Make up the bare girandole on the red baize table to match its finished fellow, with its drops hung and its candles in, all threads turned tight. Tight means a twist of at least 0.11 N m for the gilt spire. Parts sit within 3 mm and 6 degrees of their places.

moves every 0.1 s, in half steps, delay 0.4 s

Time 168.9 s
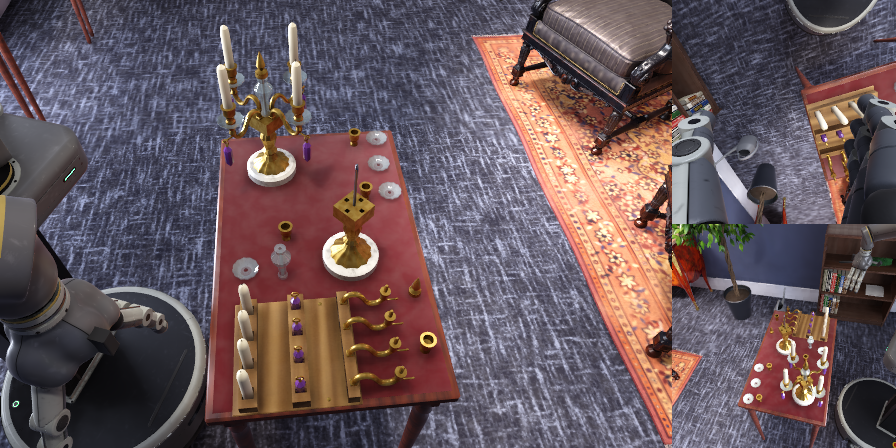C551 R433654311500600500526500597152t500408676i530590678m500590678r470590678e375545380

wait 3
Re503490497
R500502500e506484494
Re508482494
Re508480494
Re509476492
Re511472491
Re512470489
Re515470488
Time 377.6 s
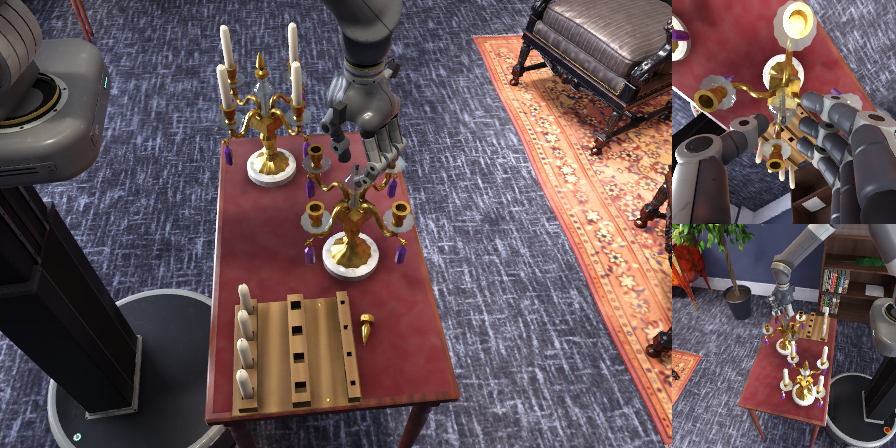C551 R516655412500600500584500446033t500471676i530527678m500527678r470527678e443519403

R501500498500398500500
R500500500500398500500
R499500502500398500500
R500500500500398500500
R500500500500398500500
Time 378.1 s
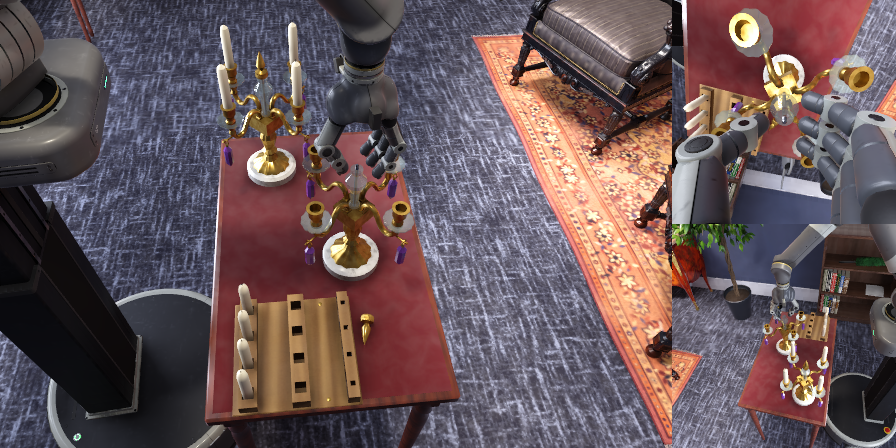C551 R515655412500600500591500542033t500471676i530527678m500527678r470527678e443520393

R500500500500396500500
R500500500500396500500e504514463
R500500500500398500500
R501500498500402500500t500504500i500496500m500497500r500496500
R500500500500418500500t500507500i500494500m500494500r500494500
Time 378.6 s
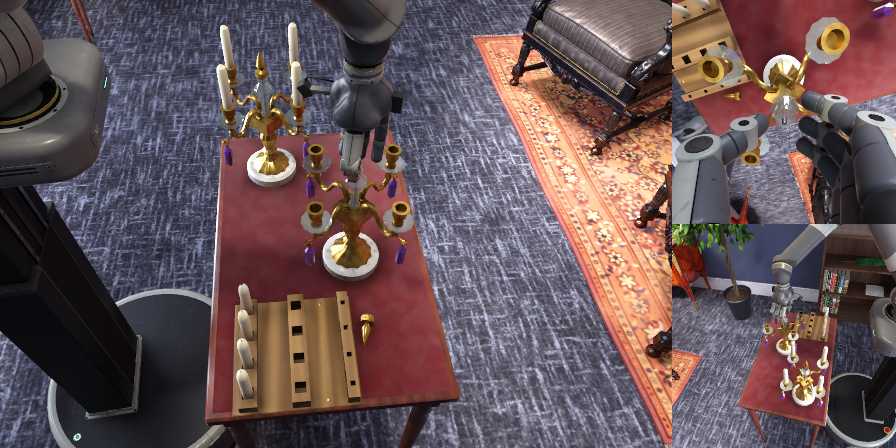C551 R515655412500600500524500597033t500471676i530527678m500527678r470527678e444523385

R499500502498440499500t500503499i500499500m500499500r500499500
R500500500498468499500t500502500i500498500m500498500r500498500
R500500500500490500500t500505500i500495500m500496500r500496500
Rt500504500i500495500m500496500
Rt500504500i500495500m500496500r500495500
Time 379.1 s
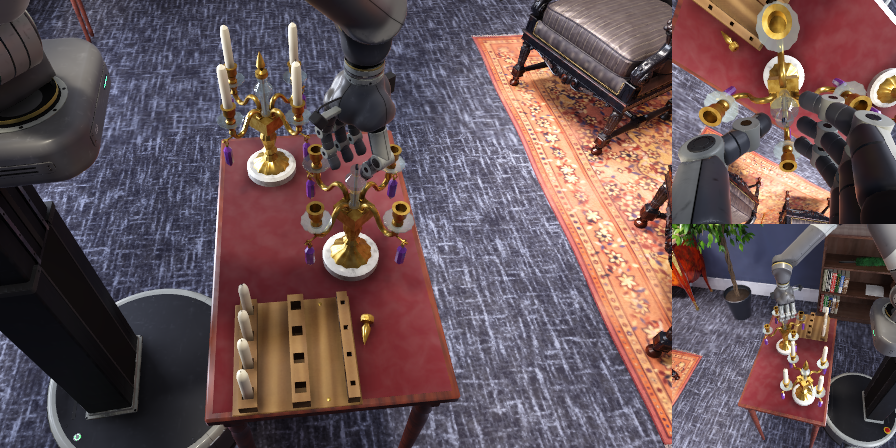C551 R515655412500600500433500574026t500474676i530523678m500524678r470524678e445526376

Rt500503500i500497500m500496500r500496500
Ri500499500m500499500r500499500
Rt500500501i500499500
R500500500500530500500t500501500i500499500m500499500r500499500
R500500500500572500500t500504498i500497499m500498499r500497499
R499500502500598500500t500502499i500499500m500499500r500499500
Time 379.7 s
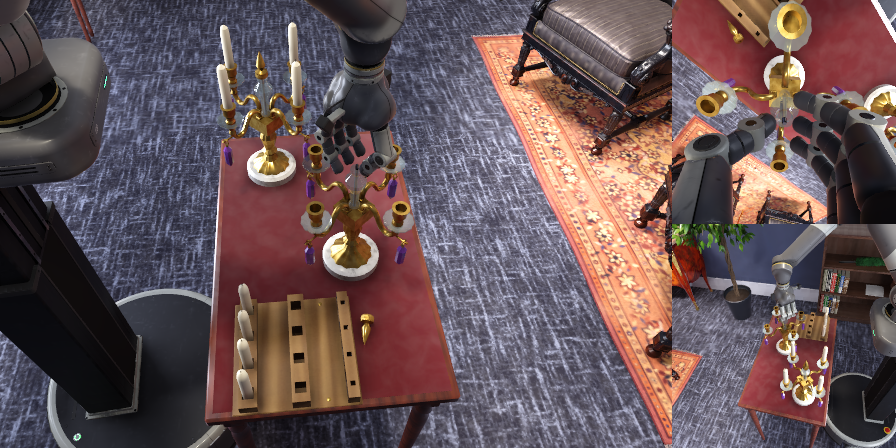C551 R515655412500600500426500567016t500480676i530518678m500519678r470518678e445526376

R500500500500604500500t500504499i500498500m500499500r500499500e498490525
R500500500500604500500t500504499i500498500m500499500r500499500
R500500500500604500500i500498499
R500500500500606500500t500497501i500501500m500499500r500501500
R500500500500606500500
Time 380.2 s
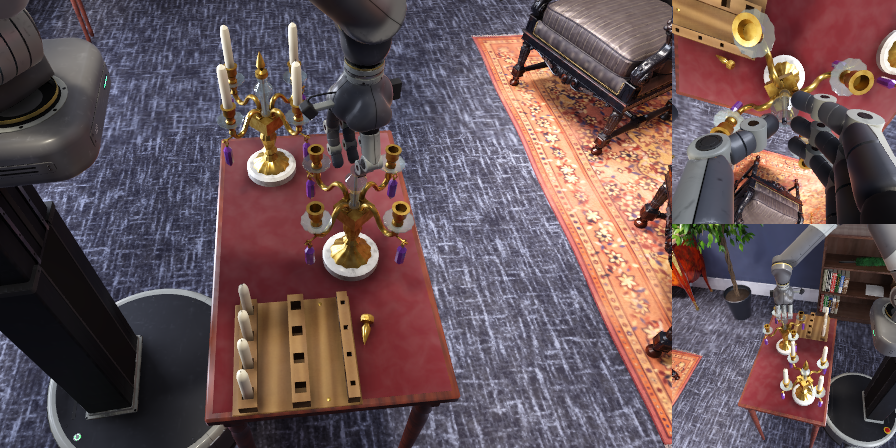C551 R515655412500600500474500597012t500482675i530516678m500518677r470517678e444524380

R498498499500604500500
R498498499500604500500
R500500500500604500500
R500500500501604498500
R500500500500606500500e498494525
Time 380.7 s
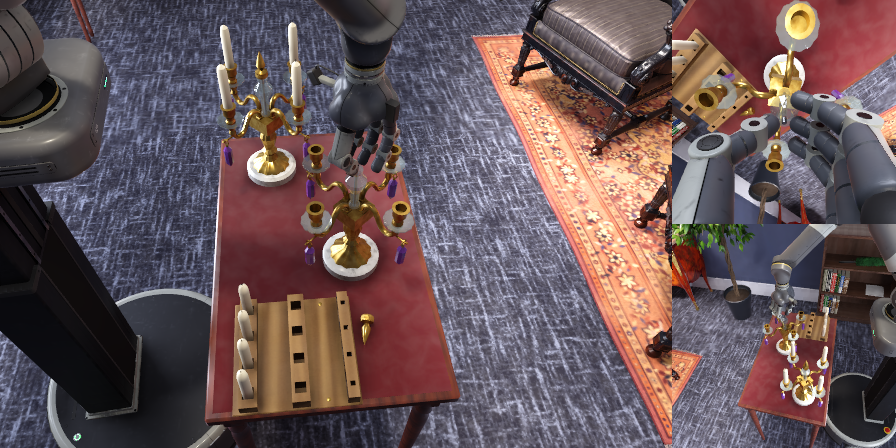C551 R516655412500600500569500573011t500482675i530516678m500517677r470517678e444522388

R500500500500606500500
R500500500500604500500
R499500502500604500500
R500500500500604500500
R500500500500604500500
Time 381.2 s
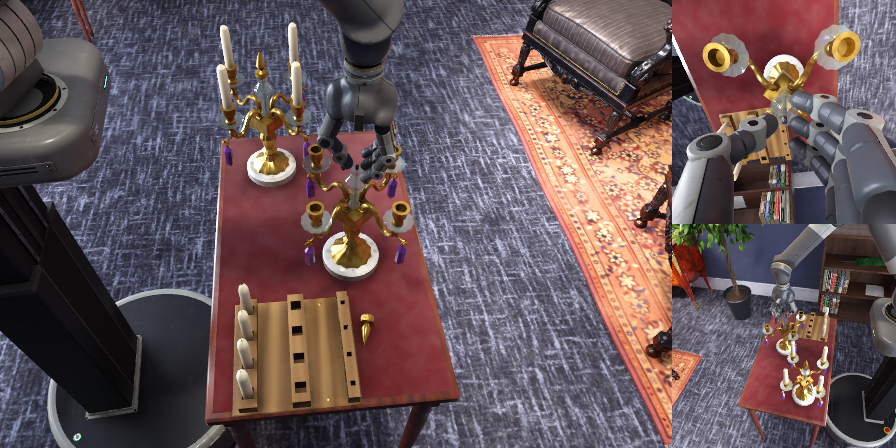C551 R515655412500600500598500480012t500481675i530516678m500517677r470517678e443520397

R500500500500604500500
R500500500500604500500
R498500499500590500500
R498500499500570500500e499500516
R500500500498544499500
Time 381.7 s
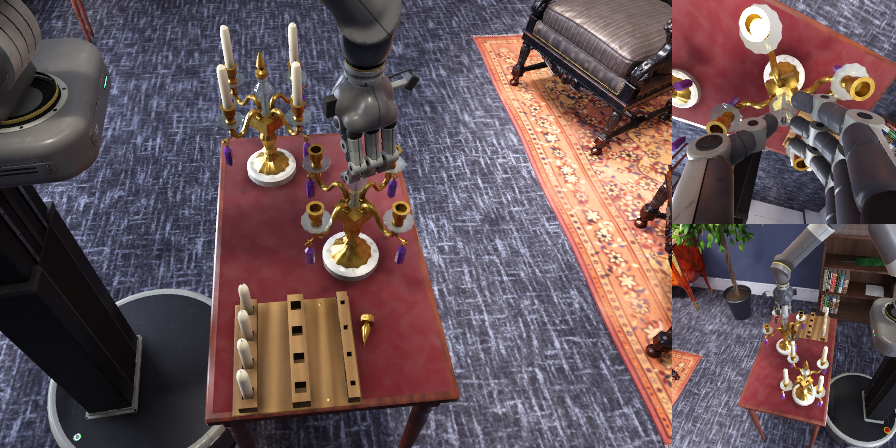C551 R516655412500600500535500406012t500481675i530516678m500517677r470517678e443519406

hold
R500500500500502500500
hold
hold
Rt500501500
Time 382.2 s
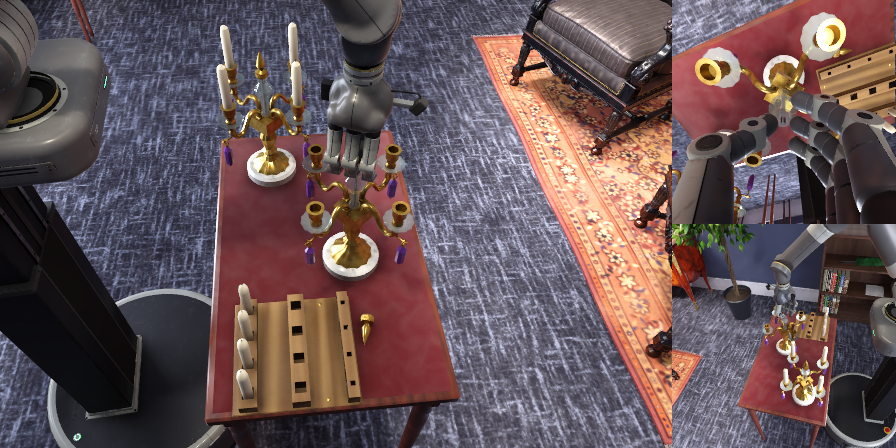C551 R515655412500600500470500405012t500481675i530516678m500517677r470517678e443519412

Rt500506498i500497499m500498499r500497499
Rt500501500i500499500m500500501r500499500
Rt500507498i500496499m500497499r500497499
Rt500499501i500500501m500499501r500498501
Rt500503500i500499500m500499500r500499500
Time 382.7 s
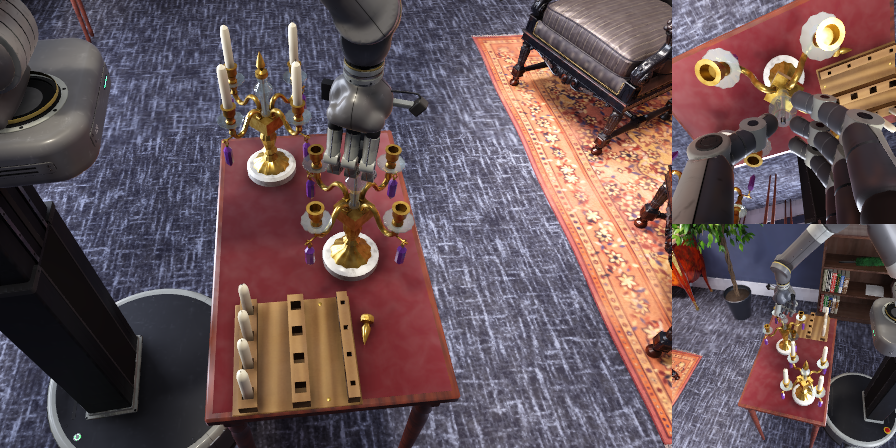C551 R515655412500600500470500405012t500481675i530516678m500517677r470517678e443519412

Rt500507497i500496499m500496499r500496499
Rt500512496i500493498m500494498r500494498
R500500500500514500500t500497502i500501501m500500501r500500501
R498500499500536500500m500502501
R496502499500550500500t500493502m500502501
R498502499500554500500t500494502m500502501
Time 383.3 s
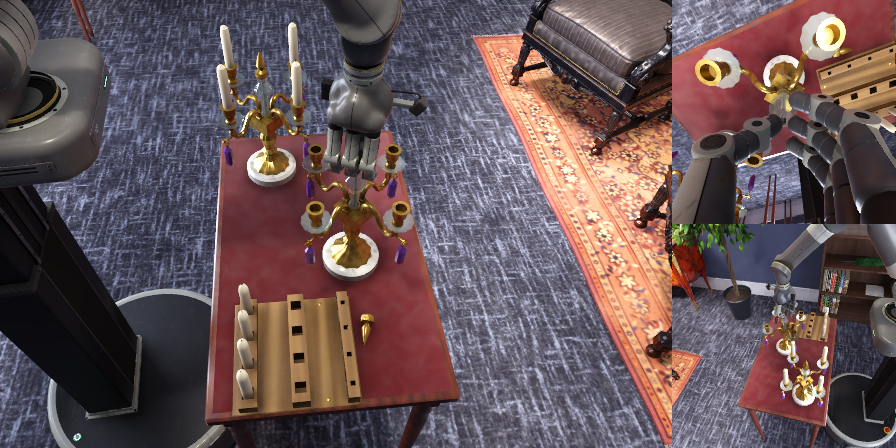C551 R515655412500600500470500405005t500486675i530514677m500515678r470514677e443519412

R499502502500550500500t500498500i500501500r500501500
R499502502500542500500t500501500
R499500502500528500500
R500500500
hold
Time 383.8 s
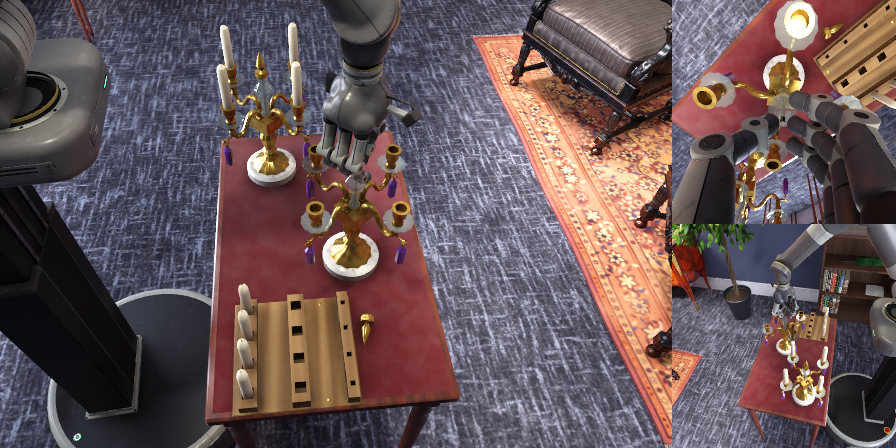C551 R515655412501600500436501423009t500482676i530514678m500514678r470514678e442519416

hold
hold
Rt500490500i500509500m500508500r500509500
Rt500484499i500513500m500512500r500513500
Rt500487500
Rt500493500
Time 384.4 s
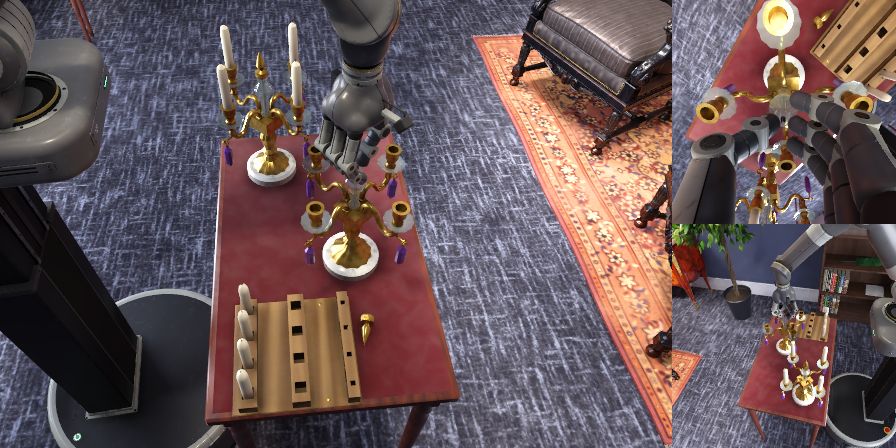C551 R515655412500600500424501435008t500483676i530514678m500515679r470514678e442519418

Rt500499500i500502500r500502500
hold
R500498500500490500500
R503496499500476500500t500501500i500499500m500498500r500499500
R503496497500476500500t500509500i500490500m500489500r500490500
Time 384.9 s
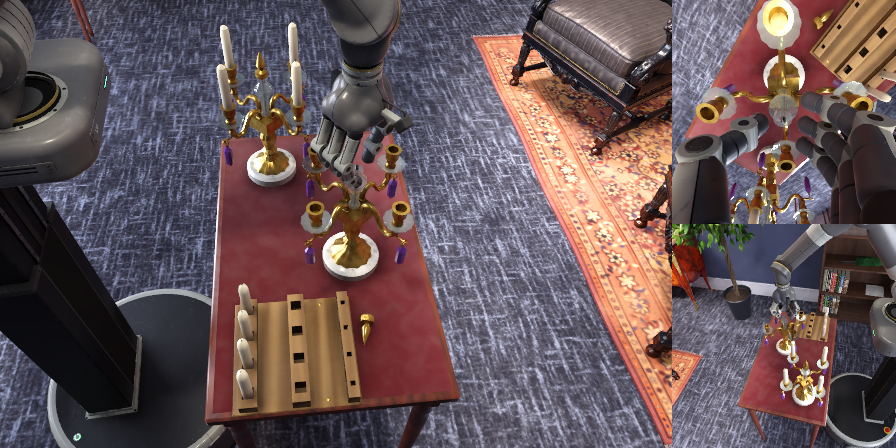C551 R515655412501600500424501435033t500470676i530527678m500526679r470527678e442519418

Rt500512500i500488500m500488500r500488500
R500500500t500502499i500499499m500498499r500499499
Rt500508497i500496498m500495498r500496498
Rt500501500i500499500m500498500r500499500
Rt500508498i500494499m500494499r500494499
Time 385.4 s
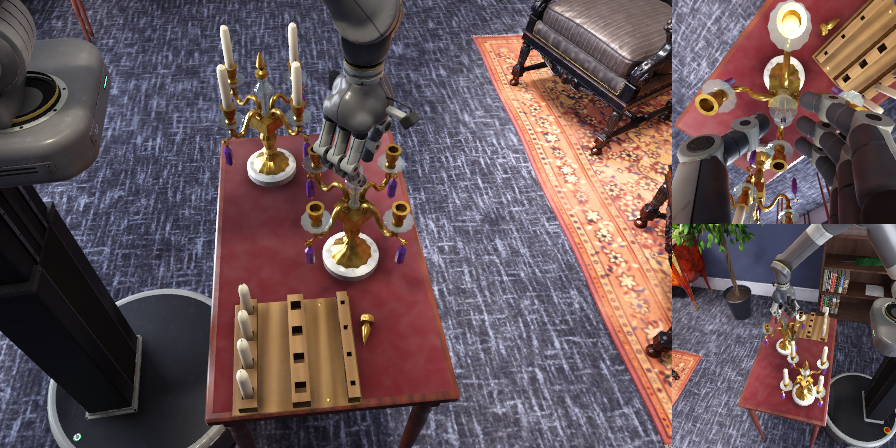C551 R515655412501600500433500426029t500472676i530525678m500524679r470525678e442519417

Rt500511496i500492498m500493498r500492498
Rt500501501i500498500m500499500r500498500
Rt500500501m500499500
Rt500500501i500501501m500499501r500501501
R500500500500512500500t500503499i500498500m500498500r500498500
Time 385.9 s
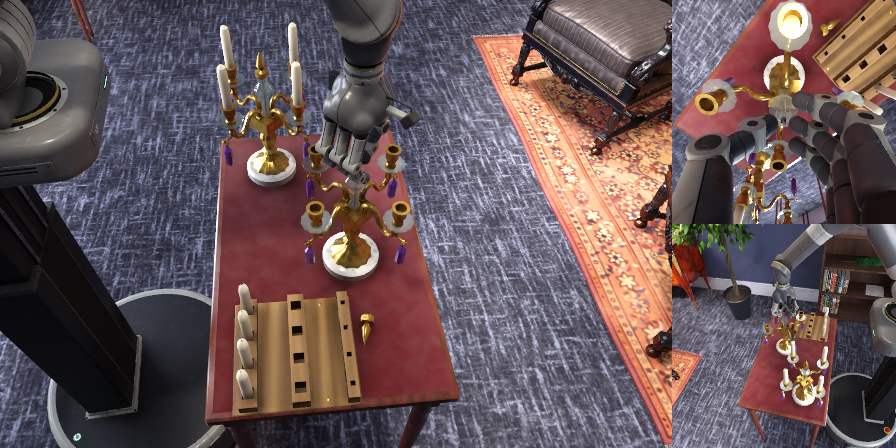C551 R515655412500600500434500425009t500482674i530516677m500515678r470516677e442519417

R500502500500530500500t500505498m500497499
R499502502500540500500t500500501i500500501m500500499r500500501
R499502504500542500500t500501500i500501500r500501500
R497502501500540500500i500499500m500499500r500499500e499502508
R498502499500534500500t500503499m500498500
R500502500500522500500
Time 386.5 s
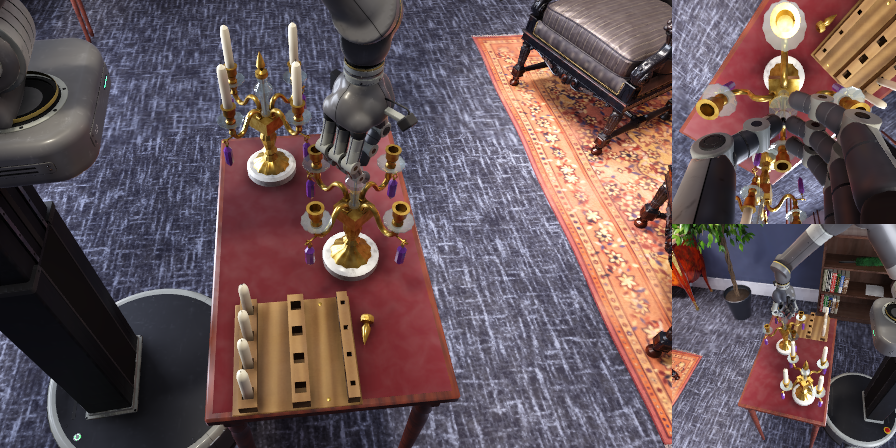C551 R515655412501600500426500433002t500486674i530513677m500512677r470513677e442519418

Rt500502500m500499501
Rt500501500i500501500m500500501r500501500
R500502500500500500500t500500501
Rt500499500
Rm500501500
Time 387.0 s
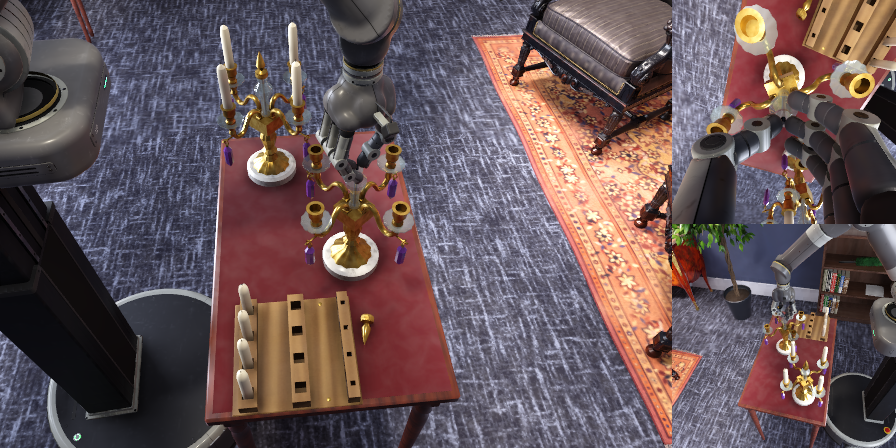C551 R515655412501600500408501461001t500486674i530512677m500511677r470512677e442520421

hold
Rm500501500
Rt500499500i500501500m500502500r500501500
Rt500497500i500503500m500503500r500503500
Rt500496500i500505500m500505501r500505500
Rt500491500i500510500m500512501r500510500
Rt500488501i500511501m500518502r500511501
Rm500519502
Rm500508501
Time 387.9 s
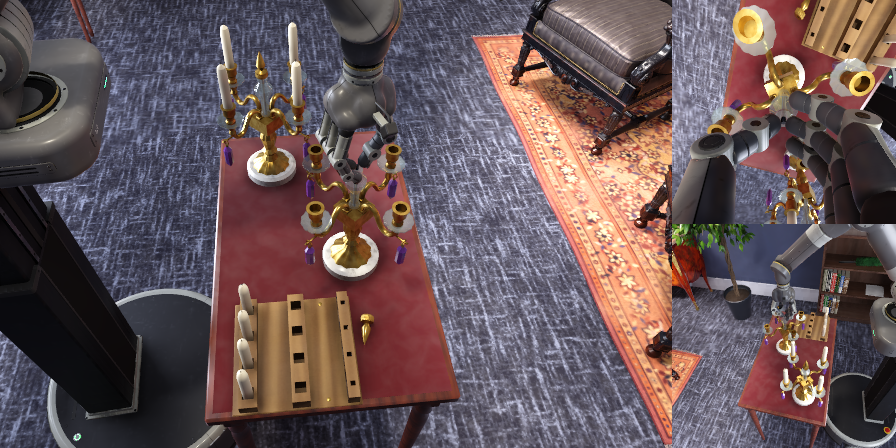C551 R515655412501600500408500462004t500484675i530514677m500512676r470514677e442520421

Rm500501500
Ri500502500m500497500r500502500
Rt500499500i500501500r500501500
R500498500500490500500
R501496498500476500500t500501500i500499500m500499500r500499500
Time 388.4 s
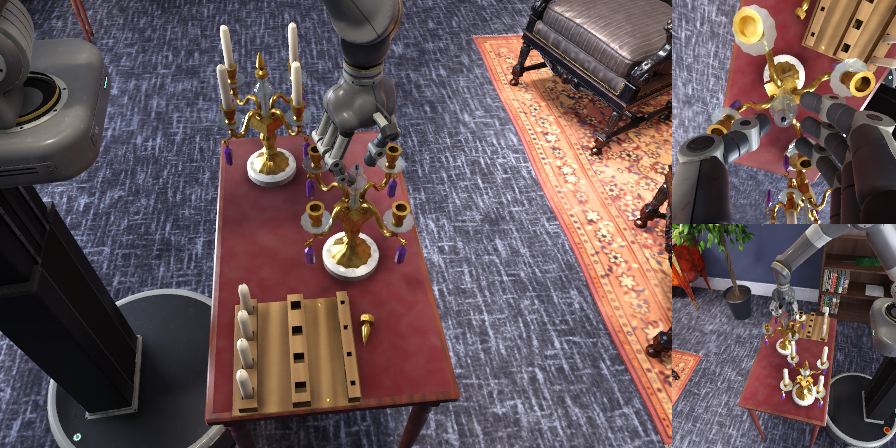C551 R515655412501600500408500462034t500472676i530526678m500529678r470526678e442520421

R501498496500476500500t500509500i500490500m500491500r500491500
Rt500512500i500488500m500488500r500488500
Rt500502500i500499500m500499500r500499500
Rt500506498i500497499m500497499r500497499
Rt500504500i500496500m500495500r500496500
Rt500506498i500495499m500495499r500495499
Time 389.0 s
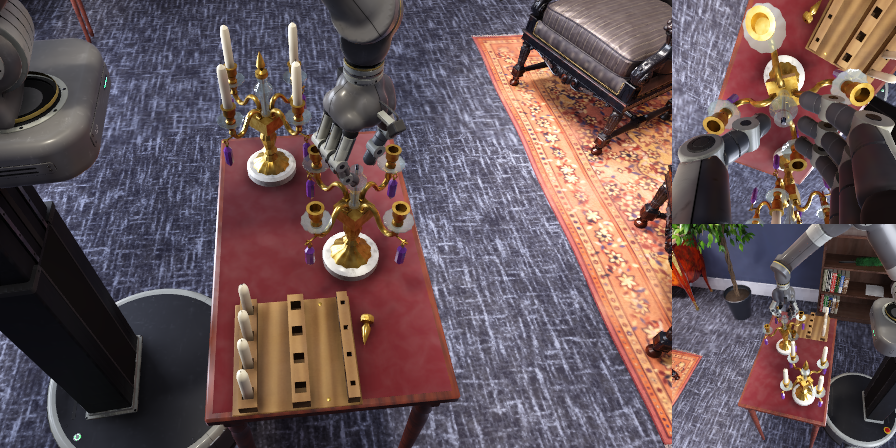C551 R515655412500600500414500449026t500475676i530522678m500524678r470523678e442520420

Rt500510496i500494498m500494498r500494498
Rt500501501i500499500m500498500r500498500
Rt500502500i500498500m500498500r500498500
Rt500502500i500498500m500498500r500498500
Rt500505498i500496499m500497499r500497499
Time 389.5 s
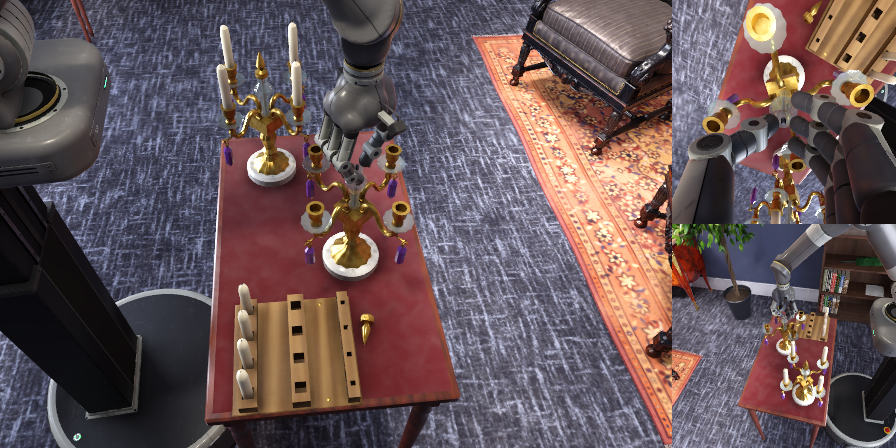C551 R515655412500600500414500449010t500483675i530515678m500516678r470516678e442520420

Rt500498502i500501501m500501501r500501501
R500500500500514500500t500496502
R499500502500536500500
R499500502500550500500
R499502502500552500500t500499500
R499502502500548500500
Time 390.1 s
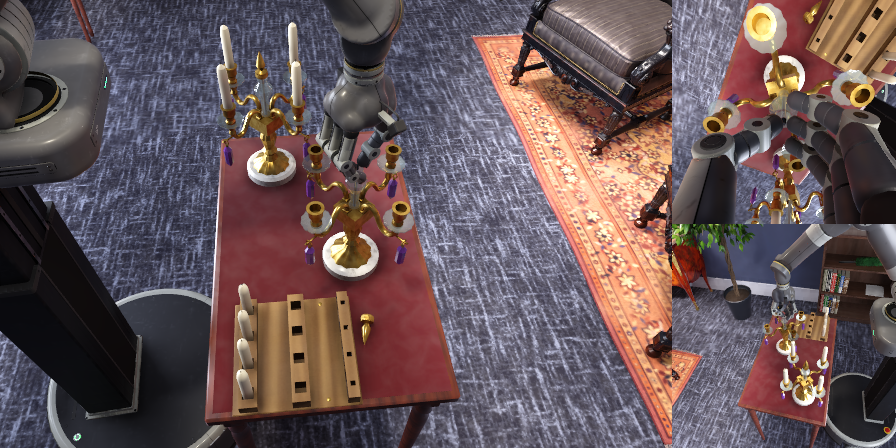C551 R516655412501600500413500451005t500486675i530513677m500514678r470513677e442520420

R499502502500542500500
R499500502500528500500
hold
R500500500500502500500
hold
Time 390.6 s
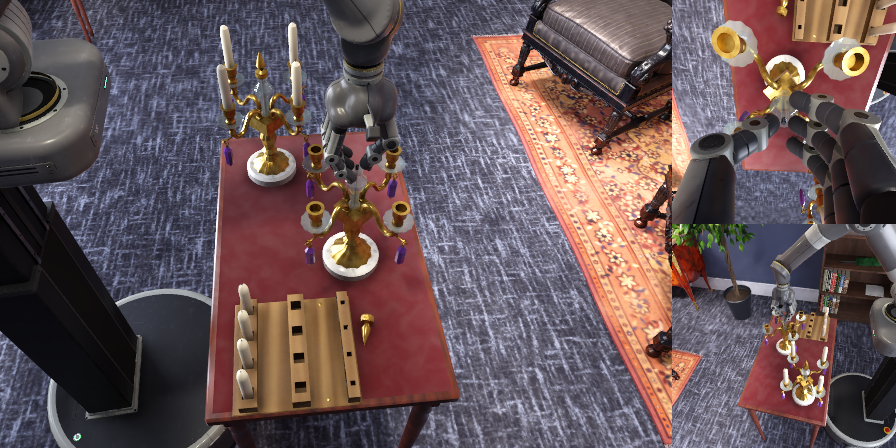C551 R515655412501600500400501494009t500483676i530514678m500515678r470514678e442520424

hold
Rt500492500i500509500m500508500r500509500
Rt500486500i500514500m500514500r500514500
Ri500513500r500513500
hold
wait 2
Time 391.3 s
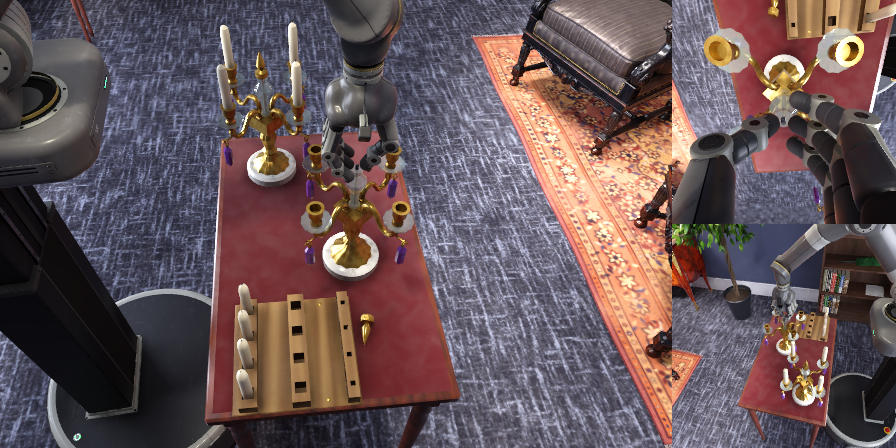C551 R515655412501600500400501503009t500483676i530514678m500515678r470514678e442521426

R500494500
R500486500
R500476500
R498468499
R498460499
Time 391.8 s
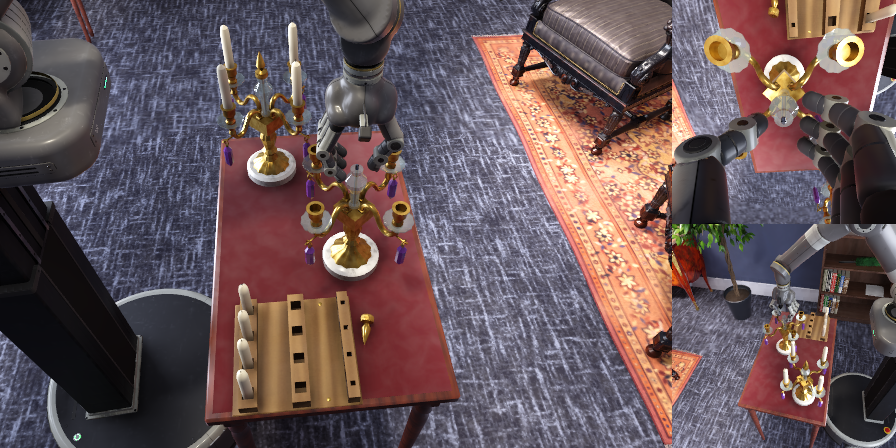C551 R515655412501600500400501502036t500469676i530528678m500529678r470528678e442521426

R500454500e479482488
R500454500
R501458498
R500468500
R499478502
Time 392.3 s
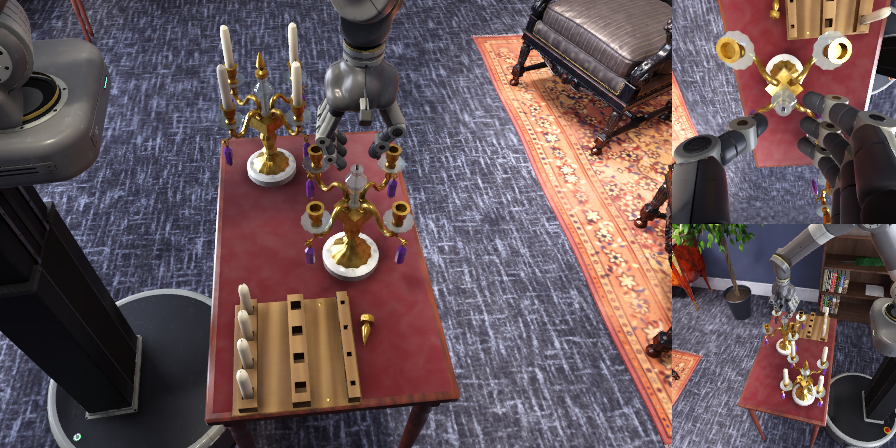C551 R515647412501600500400501502036t500469676i530528678m500529678r470528678e438518425

R500488500
hold
R500498500
hold
hold
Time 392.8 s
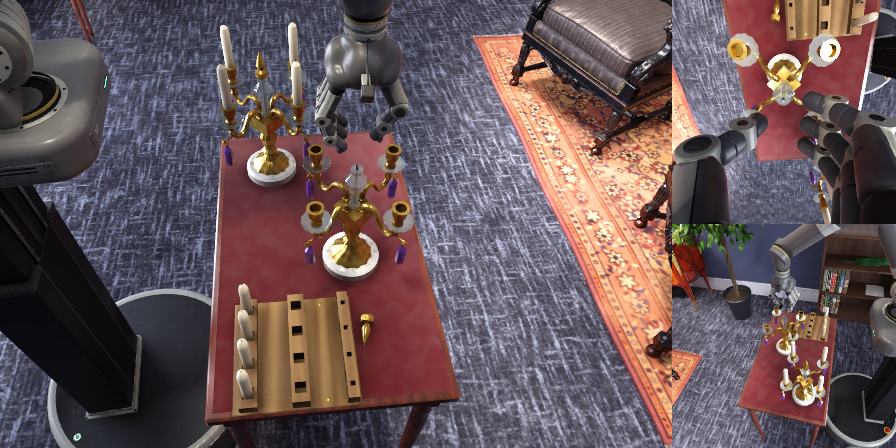C551 R515638412501600500400501502036t500469676i530528678m500529678r470528678e433514423

Rt500497502i500505501m500503501r500505501
Rt500483505i500522503m500518504r500522503
Rt500460506i500554501m500540505r500554501
Rt500445500i500581485m500551500r500581485
Rt500453495i500573476m500545495r500573476
hold
Rt500486495r500520486
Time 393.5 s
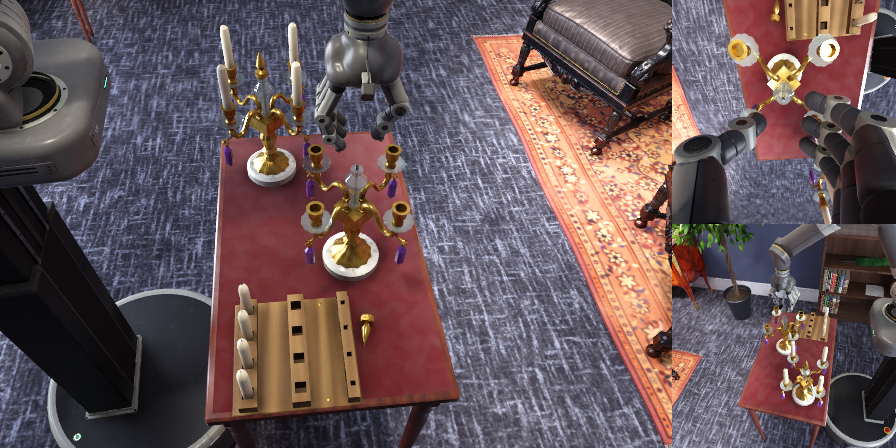C551 R515637412501600500400501502039t500468677i530531679m500530679r470531679e433514423

Ri500507494
hold
Rt500507499m500492500
R501498498t500512500i500501499m500488500
R500498494500498500500t500511500m500488500
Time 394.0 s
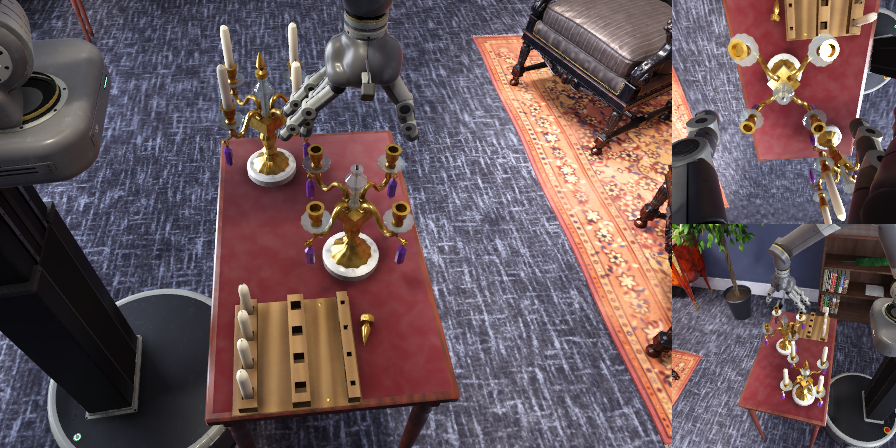C551 R515637412501600500400501502152t500411677i530621660m500589678r470622659e433514423

R498502489502496501500t500510499m500489499
R497506484502494501500t500508500m500489500
R496510480500492500500t500507500m500489500
R494514479500490500500t500506500m500488500
R493518477502488501500t500507500m500488500
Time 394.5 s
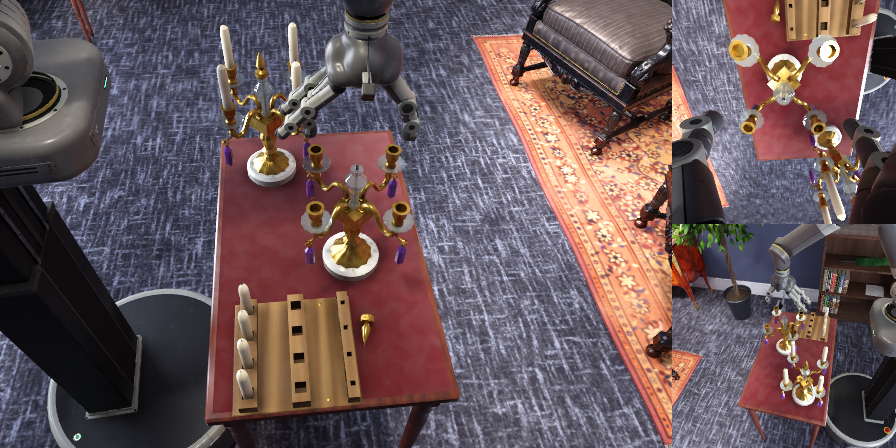C551 R515637412501600500400501502137t500418676i530624657m500579678r470625657e433514423

R493522470502484501500t500507499m500488500
R492526468502482501500t500508499m500488500
R491528465502478501500t500508499m500488500
R491530465503476499500t500509500m500488500
R491532465503474499500t500509500m500488500
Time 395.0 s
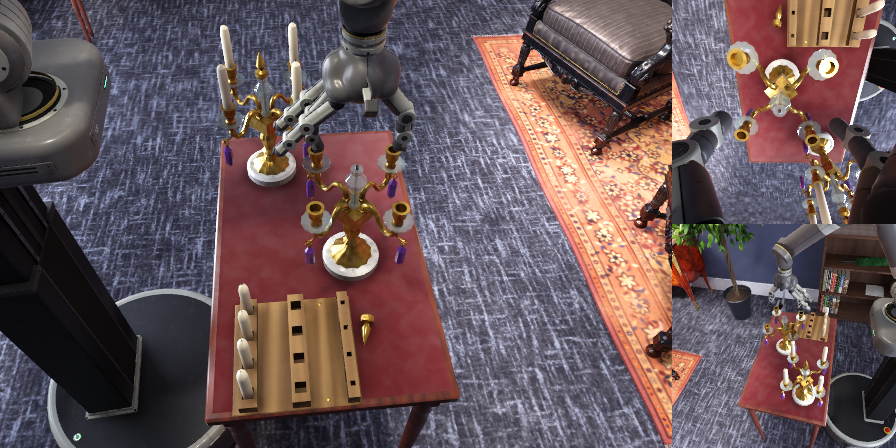C551 R514640406500600501400500493110t500428676i530624657m500562678r470625657e435514420

R491534465502472501500t500510500m500488500
R489536464502472501500t500510500m500488500
R490536467502472501500t500510500m500488500
R490534467504470501500t500512500m500495500
R490536467504470501500t500512500m500495500
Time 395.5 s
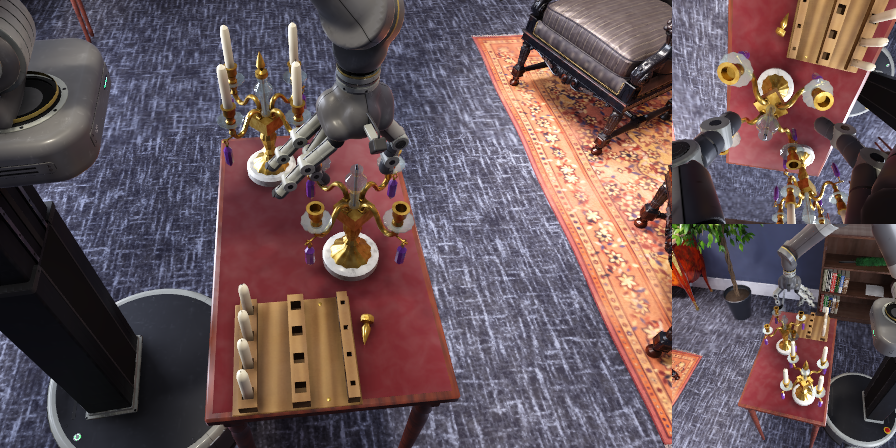C551 R512648397499600503404500471081t500439676i530624657m500544678r470625657e439516415

R492538468502470501500t500512500m500498500
R491538470502468501500t500512500
R493538472502468501500t500508500
R495540473501468503500t500503499i500499502m500493498r500498501
R498542474501468503500t500503500i500501500m500499500r500500499
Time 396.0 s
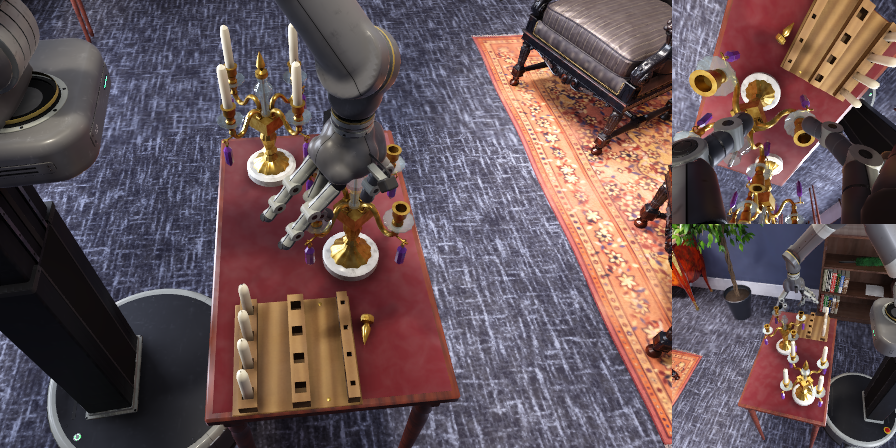C551 R509658387497600505416500445054t500454676i530624657m500531678r470625657e445520407

R503544473501468503500t500504499i500499501m500495499r500499500
R506542477503468503500t500510498i500495504m500489497r500497503
R510542478502468501500t500501500i500499500m500501500r500501500e526534467
R513544479502468501500t500501501i500505496m500506501e526534469
R515542482501468503500i500509492r500502498e527538476
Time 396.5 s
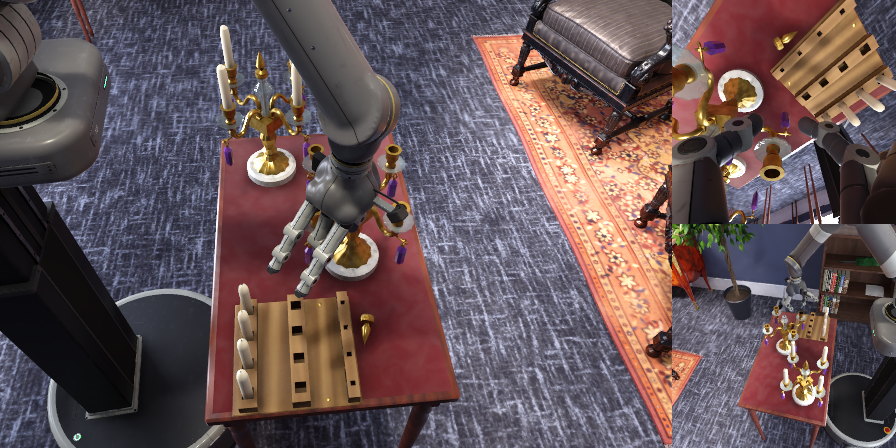C551 R508669380493600505435500424039t500464676i530624657m500527677r470623658e452527399

R518542483501468503500m500505501
R520544484499468502500i500504496
R518544483499470502500
R519542487499472502500
R519542487499474502500
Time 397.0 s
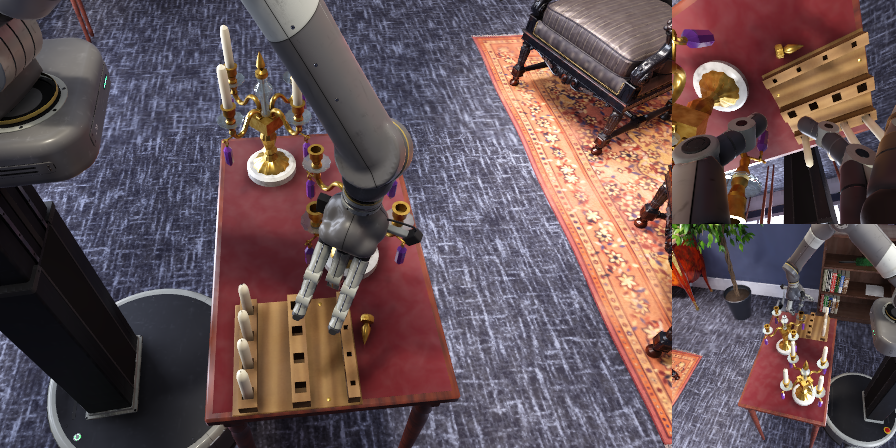C551 R511682373489599504465500406036t500468676i530622660m500527677r470624657e460537391

R517544489500474500500i500504496
R515542488500476500500
R512538489499478502500
R509536492499480502500
R508534496500484500500
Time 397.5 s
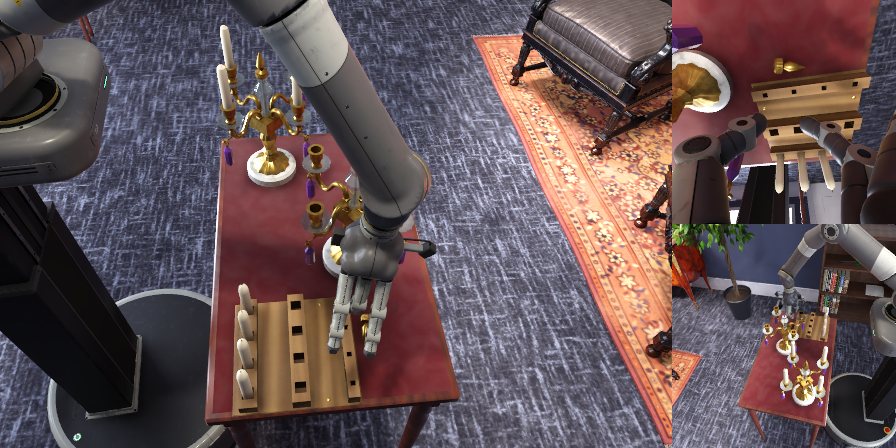C551 R516694369485599501494500400037t500468676i530622660m500529678r470624657e467549388

R506528496500488500500
R503524497500490500500
R503522497500492500500
R503518499500492500500
R501514498498494499500
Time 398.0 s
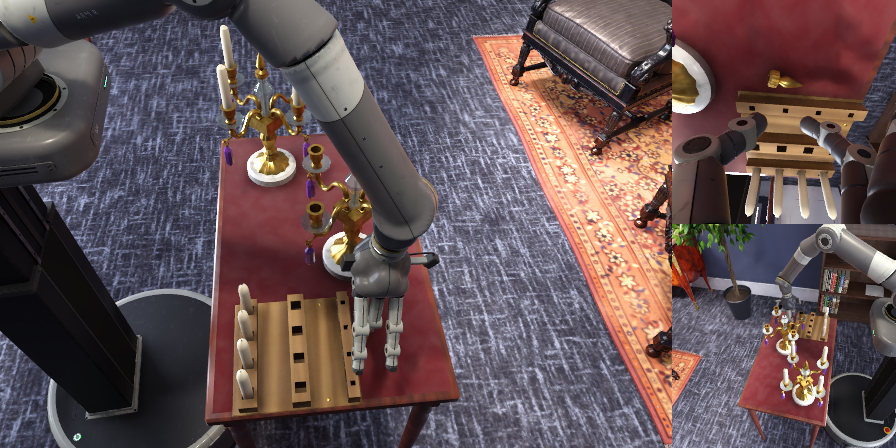C551 R519704367483599498513500401037t500468676i530622660m500529678r470624657e472559386

R501510498498496499500
R500510500
R502510501500498500500
R502508501500496500500
R500508500500496500500
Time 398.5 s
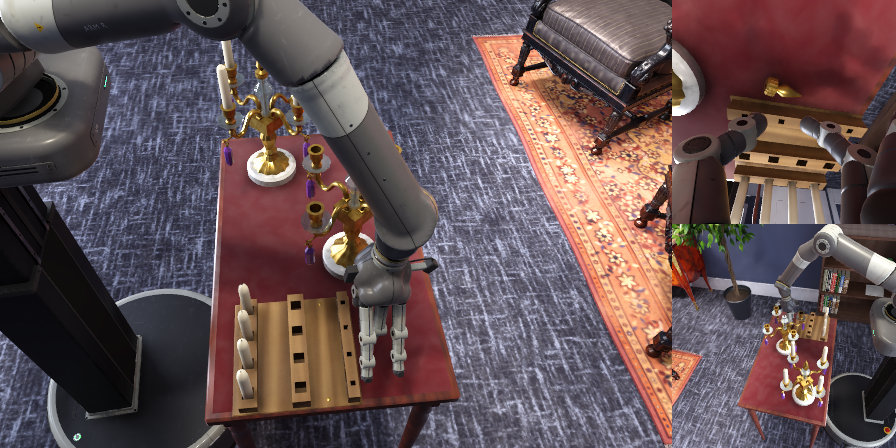C551 R520710366483599497522501403037t500468676i530622660m500529678r470624657e473564386

R500506500
hold
hold
hold
R498520499
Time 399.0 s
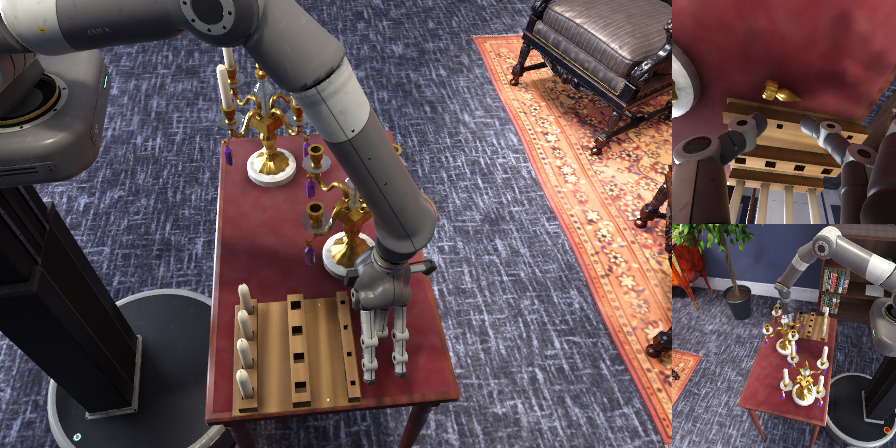C551 R520713366483598496526500403037t500468676i530622660m500529678r470624657e474567386

R498538499
R497538501
R500524500
R498518499
R502514501
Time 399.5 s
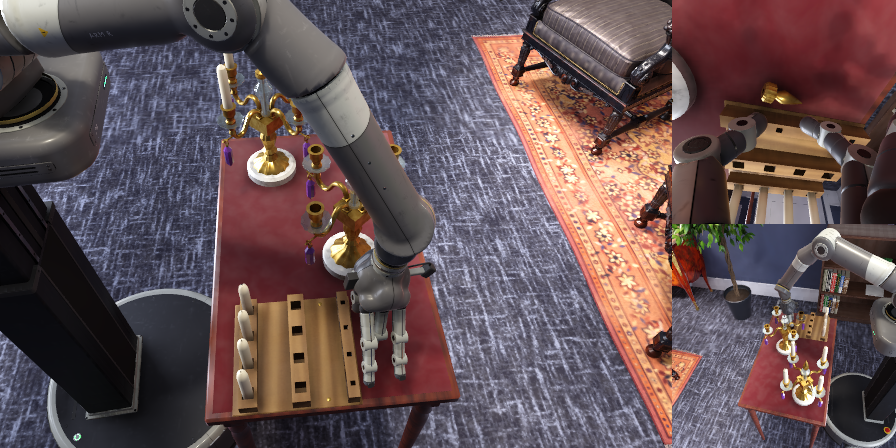C551 R520715366483599495526500403037t500468676i530622660m500529678r470624657e475568386

R508510501
R512508502
R516506501
R523504501
R526502498
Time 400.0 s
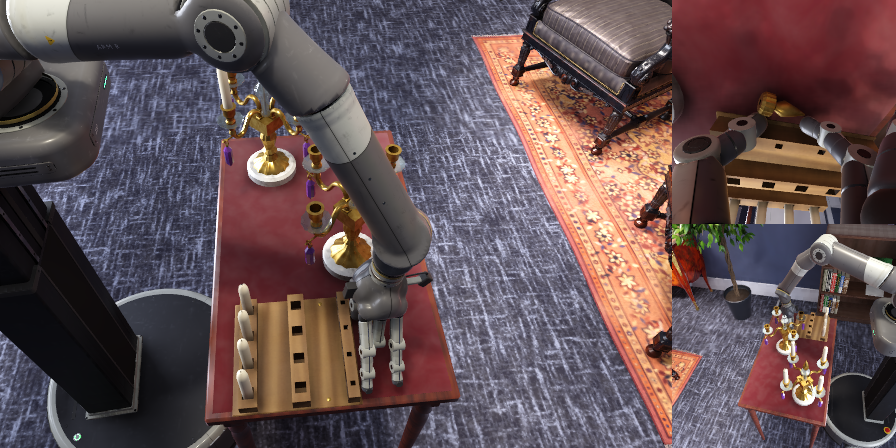C551 R520723366483598496526500403037t500468676i530622660m500529678r470624657e476574385

R526502498
R525500496
R521500494
R517500493
R515500494
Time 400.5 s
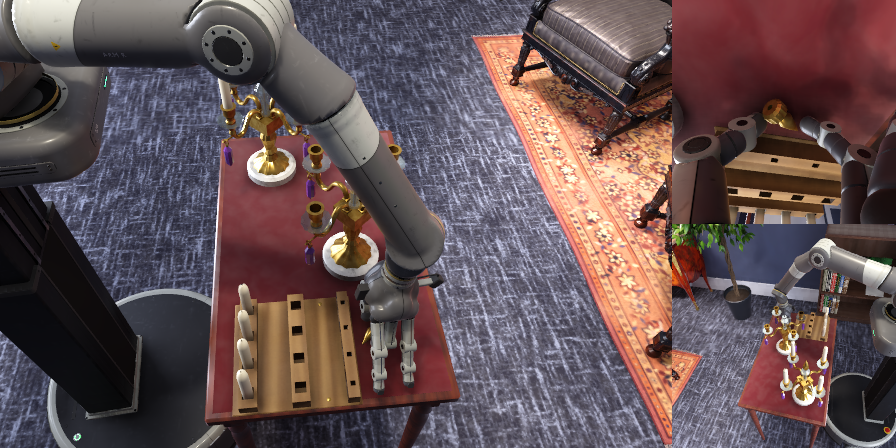C551 R526724366483598496526500403037t500468676i530622660m500529678r470624657e477579386

R513500494
R508500494
hold
hold
hold
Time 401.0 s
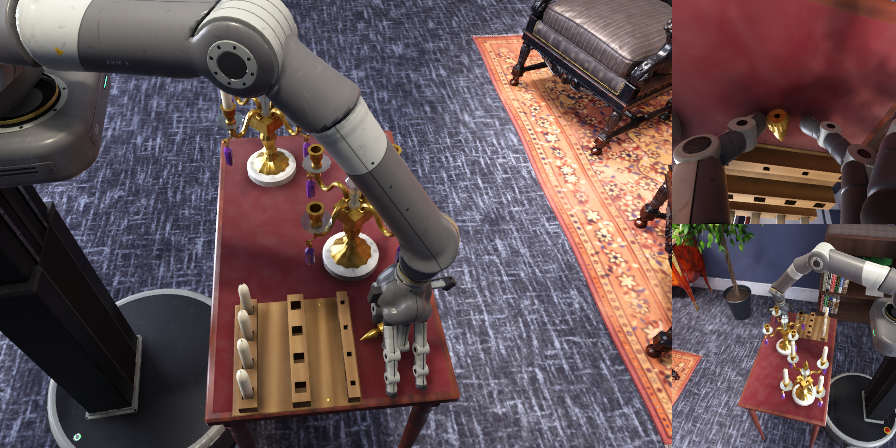C551 R531724365483598496526500403037t500468676i530622660m500529678r470624657e478583386

R497500501503500486500
R493498502503500472500e483442464
R489496501505500468500
R491496501505500466500
R493498502505502466500
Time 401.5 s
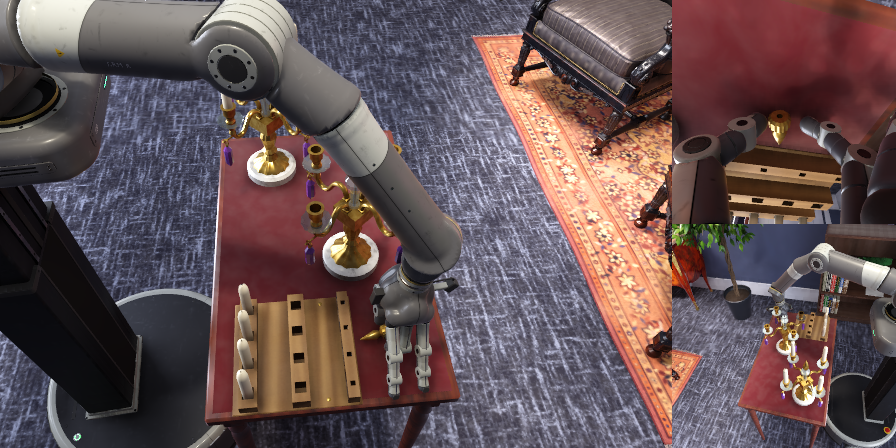C551 R532724364485599496526500403037t500468676i530622660m500529678r470624657e478584385

R490500503505502468500
R489500501505502468500
R492500499505502466500
R494502500507502467500
R494504500507502468500
